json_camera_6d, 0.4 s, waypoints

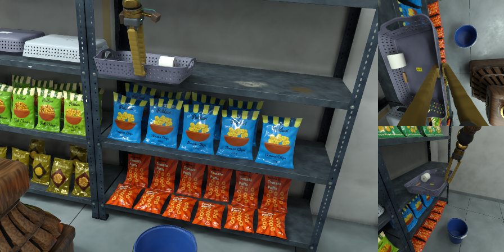R -186 -219 1266, 1 74 67, -23 66 -72, 2. Camera 1365, 6 -91 -42
{"arm": {"position": [-0.186, -0.219, 1.266], "rotation": [0.973, 0.145, -0.178, -0.229, 0.658, -0.717], "gripper": 0.002}}

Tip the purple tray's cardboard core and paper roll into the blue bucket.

{"arm": {"position": [-0.194, -0.142, 1.200], "rotation": [0.963, 0.164, -0.213, -0.269, 0.551, -0.790], "gripper": 0.000}}
